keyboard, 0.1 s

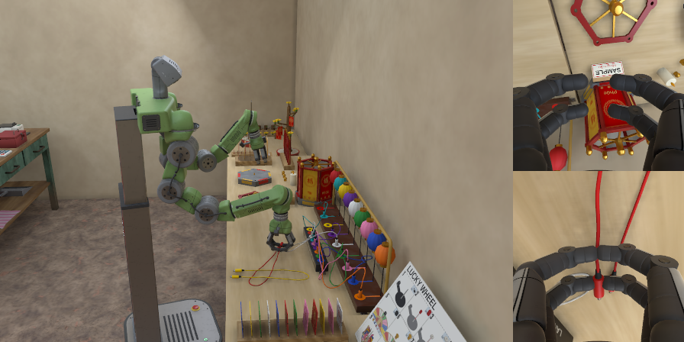R 97 987 1715, 0 100 1, -97 0 24, 0, tips 18 -7 130, 18 5 131, -18 10 128, -18 -11 128. L 30 786 2286, 27 96 12, 2 -13 99, 21, tips 19 18 131, 18 -18 131, -18 -19 131, -18 19 131. Base. Camera 1019, 0 34 94, 100 0 0

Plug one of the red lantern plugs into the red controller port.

R> r2
